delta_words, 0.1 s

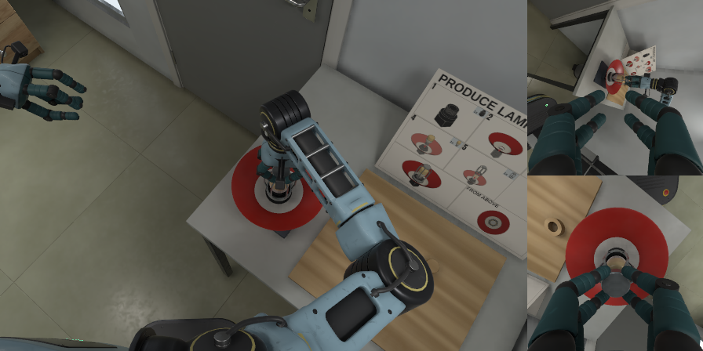R 35 791 353, 1 100 -2, -100 1 8, 13, tips 19 -13 130, 19 16 130, -19 17 130, -19 -15 130. L -368 646 436, 86 51 -3, 51 -86 0, 26, tips 18 21 131, 19 -21 131, -19 -21 131, -19 21 131. Base. Camera 981, 0 92 40, 100 1 0

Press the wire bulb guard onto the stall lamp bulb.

R left 1 down 7 tipaway 0 close 13t499518492i502472486m502469482r502528485 L right 0 tipaway 0 close 1t500500500i500501500m500500500r500500500 B500500500
